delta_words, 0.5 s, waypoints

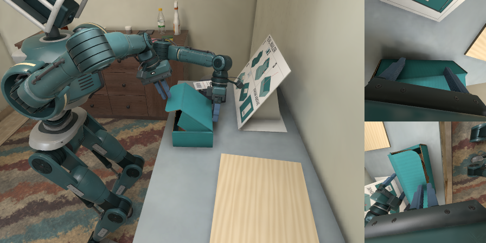R -77 465 822, 34 94 -3, -94 34 7, 10. L 113 577 841, -13 93 -33, -8 -34 -94, 97. Base. Camera 632, -2 58 81, 100 4 0

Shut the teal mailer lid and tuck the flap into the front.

R right 42 up 10 near 2 tipaway 2 tipleft 20 open 57 L right 0 tipaway 0 B500500500
